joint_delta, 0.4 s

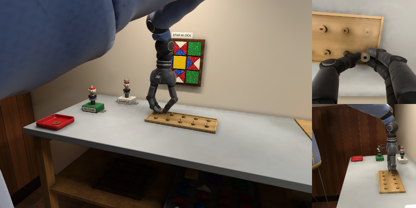R joints 116 9 -119 92 -64 25 63, 786 67 34, -1 0 -100, -33 94 1, 12, tips 0 -18 176, 15 16 178, -15 16 178. Torso joints 463. Camera 105 -457 331, 74 60 -31, 64 -77 3

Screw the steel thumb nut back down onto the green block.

R505500503499496505498488t500510496i500493497m500493498
